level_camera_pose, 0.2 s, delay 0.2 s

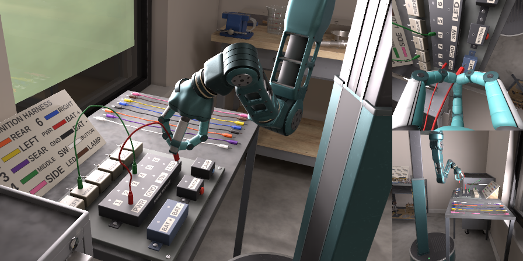R -20 429 736, -28 96 -4, 73 18 -66, 1, tips 0 -10 137, 4 3 136, -9 5 137. Base. Camera 1397, 3 46 89, 100 -6 0
R495607434472596496573518434001t500500500i500500500m500500500 B500500500

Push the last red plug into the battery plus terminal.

R489617413458590491560521423000t500512491i486492488m515491487
